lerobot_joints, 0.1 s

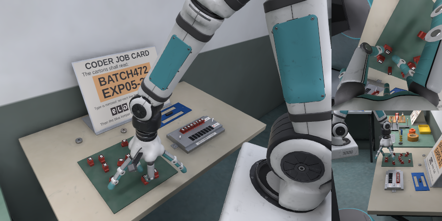R joints 2 16 137 -1 26 45, 413 -11 45, 0 -1 -100, 69 -72 0, 92, tips 0 -23 147, 112 -36 129, 13 18 149, -69 95 129, -112 -36 129. Torso joints 701. Camera 174 427 604, 33 -77 -55, -90 -43 6
{"j1.pos": 1.6, "j2.pos": 16.5, "j3.pos": 137.1, "j4.pos": -0.9, "j5.pos": 26.5, "j6.pos": 45.4, "grip.pos": 58, "thumb_x.pos": 0.0, "thumb_y.pos": -22.8, "thumb_z.pos": 146.7, "index_x.pos": 111.7, "index_y.pos": -36.2, "index_z.pos": 129.4, "middle_x.pos": 13.0, "middle_y.pos": 18.0, "middle_z.pos": 148.6, "ring_x.pos": -68.7, "ring_y.pos": 95.2, "ring_z.pos": 129.5, "little_x.pos": -111.7, "little_y.pos": -36.2, "little_z.pos": 129.4, "t1.pos": 701.0}

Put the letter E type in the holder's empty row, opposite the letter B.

{"j1.pos": 1.7, "j2.pos": 16.5, "j3.pos": 137.1, "j4.pos": -0.7, "j5.pos": 26.4, "j6.pos": 44.9, "grip.pos": 58, "thumb_x.pos": 0.0, "thumb_y.pos": -23.0, "thumb_z.pos": 146.8, "index_x.pos": 111.9, "index_y.pos": -36.3, "index_z.pos": 129.2, "middle_x.pos": 13.0, "middle_y.pos": 18.2, "middle_z.pos": 148.6, "ring_x.pos": -68.8, "ring_y.pos": 95.4, "ring_z.pos": 129.3, "little_x.pos": -112.0, "little_y.pos": -36.3, "little_z.pos": 129.2, "t1.pos": 701.0}
